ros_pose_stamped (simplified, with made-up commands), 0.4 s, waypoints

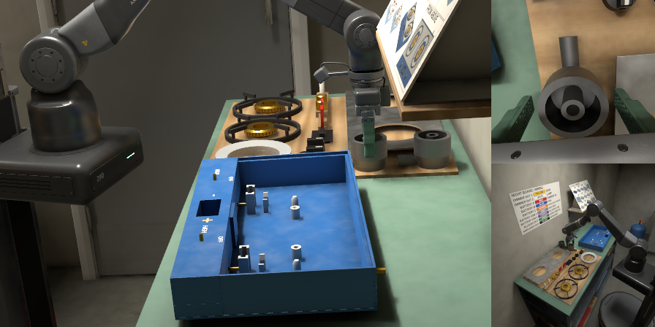R 678 128 879, 0 0 -100, -26 97 0, 92. Base. Camera 1037 -1394 1416, -36 87 -34, 93 35 -8
pose: {position: {x: 0.6780, y: 0.1282, z: 0.8791}, orientation: {x: -0.130, y: 0.992, z: -0.002, w: 0.002}}
gripper: {position: 0.0920}
base: {forward: 0.0000, left: 0.0000, turn_left: 0.000}

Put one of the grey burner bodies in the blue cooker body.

pose: {position: {x: 0.6779, y: 0.1287, z: 0.8774}, orientation: {x: -0.130, y: 0.992, z: -0.002, w: 0.002}}
gripper: {position: 0.0520}
base: {forward: 0.0000, left: 0.0002, turn_left: 0.000}
